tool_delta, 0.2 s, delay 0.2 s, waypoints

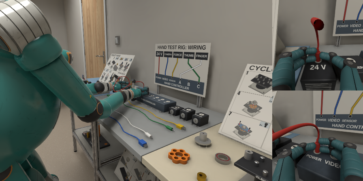R 53 259 1049, 57 0 82, 82 -8 -57, 6, tips 0 -13 129, 12 10 130, -12 11 130. L -44 264 1192, 83 4 56, 55 8 -83, 6, tips 0 13 129, 12 -10 130, -12 -11 131. Base. Camera 1126, 0 25 97, 100 -1 0

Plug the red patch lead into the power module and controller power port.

R509513457509504497516t500492501i500509501m500508500 L512500461492494500515t500507500i500491500m500491500 B500500500
